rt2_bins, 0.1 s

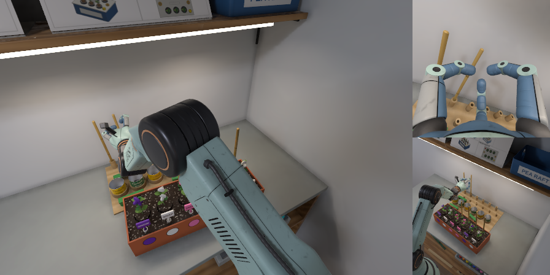R 772 167 1115, 100 -1 -5, -1 -100 0, 24, tips 0 -20 133, 17 10 133, -17 10 132. Base. Camera 44 169 1574, 68 -37 -63, -48 -88 0

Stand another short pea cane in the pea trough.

0 135 129 128 128 128 128 212 128 128 128 128 128 128 128 128 128 128 128 128
